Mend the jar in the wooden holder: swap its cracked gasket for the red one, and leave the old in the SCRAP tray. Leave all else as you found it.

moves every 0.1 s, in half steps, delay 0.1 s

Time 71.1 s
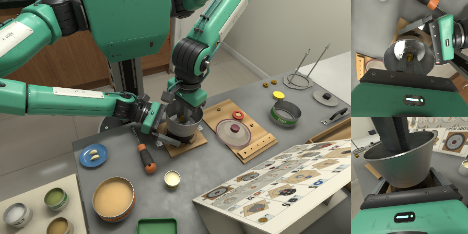C547 R512628350594525478477500403110e383574331 L510617352500600500430500571017e557518420

L500500503
hold
L500498503
hold
hold
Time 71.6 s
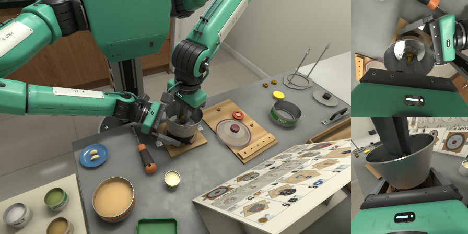C547 R512628350594525478477500403110e383574331 L510618352500600500430500571017e557518420

L497498500e492500494
L494498500
hold
L497498500500506500500
L499498502499544502500
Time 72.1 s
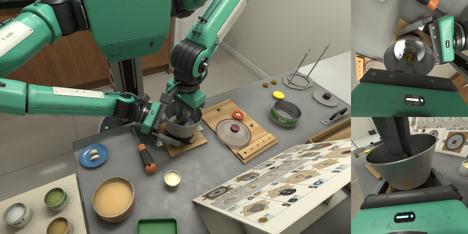C547 R512628350594525478477500403110e383574331 L509618352501600500430500571017e556518419

L499498502499586502500e529534496
L500498503499608502500
L499498504500610500500e531542495
L499498504502610501500e528540495
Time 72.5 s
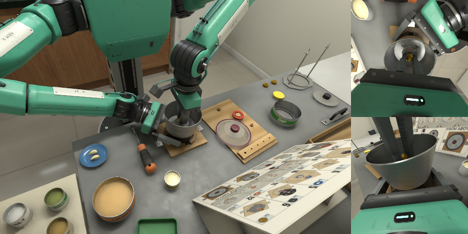C547 R512628350594525478477500403110e383574331 L509618351501600500474501597017e560523419

L499498504502610501500
L499498504502610501500e524540494
L499500504502610501500
L500500506501610498500e516536493
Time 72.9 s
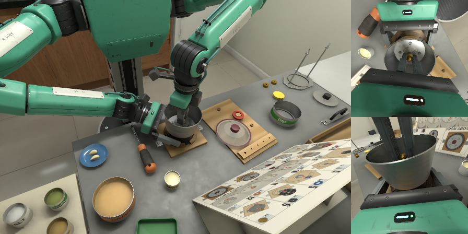C547 R512628350594525478477500403110e383574331 L509618351500600499552501586017e566530419

L500500506501610498500
L500500506501610498500e511532493
L502500504503610500500
R500498503 L503500505503612500500e509530495
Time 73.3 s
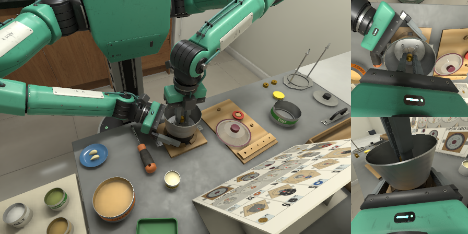C547 R512628350594525478477500403110e383574331 L509618351500600499598500522017e570537418

L502500507501610498500
L500500506500610497500e505524494
L500500506501610498500
L502500504501610498500e505526494
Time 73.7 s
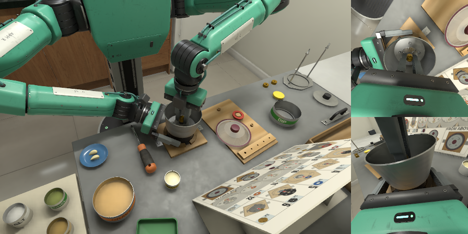C547 R512628350594525478477500403110e383574331 L509618351499600499588500453017e572542418

L502500504501612498500
L502500504501612498500e504526493
L502500504503610500500e504522495
L500500506503610500500
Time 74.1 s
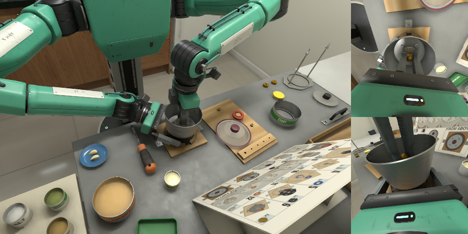C547 R512628350594525478477500403110e383574331 L509618351500600499517499401017e574547417

L500500506500610500500e502524494
L500500506500610500500e503518497
L500500506503610500500
L500500506503612500500e501518496
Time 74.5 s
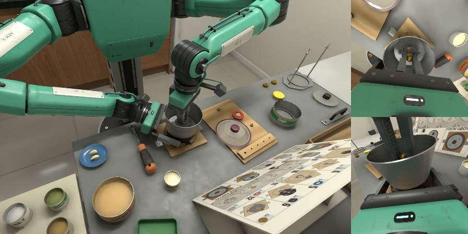C547 R512628350594525478477500403110e383574331 L509618351500600499450499414017e575550417

L500500506501612498500
L502500504501610498500e500518494
L502500504501604498500
L500500503501566498500
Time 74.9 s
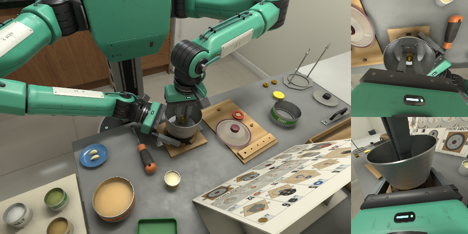C547 R512628350594525478477500403110e383574331 L509618351500600499401500487017e575554417

hold
hold
hold
L502504504502500501510
